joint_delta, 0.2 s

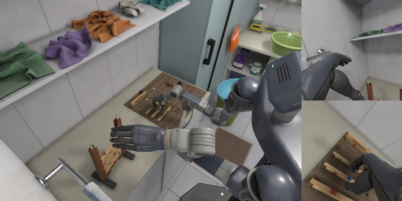R joints 71 28 -51 84 17 -65 8, 493 -467 833, 0 0 -100, 89 -45 0, 32, tips 15 24 125, 23 71 126, 7 71 125, -10 40 66, -22 39 60. L joints -38 76 24 118 -33 -103 2, 511 124 1321, 62 -34 -71, -78 -34 -52, 96, tips 15 12 123, 21 -106 124, 4 -106 125, -13 -107 122, -28 -104 102. Torso joints 608. Base. Camera 379 486 1852, 13 -70 -70, -98 -18 0

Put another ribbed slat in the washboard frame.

R500488499481493526494491t500505500i500494500m500495500r500500499l501500500 B500500500
